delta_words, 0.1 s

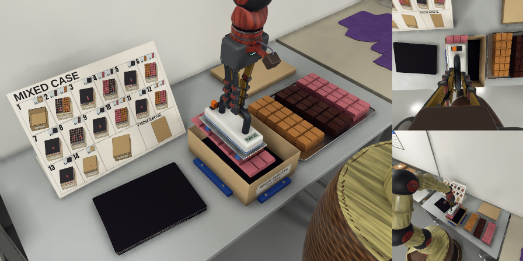R 91 527 653, -4 100 5, 80 0 60, 17. Base. Camera 778, -1 69 72, 100 1 0

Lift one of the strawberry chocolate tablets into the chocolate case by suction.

R down 7 near 2 tipaway 0 close 8 B500500500
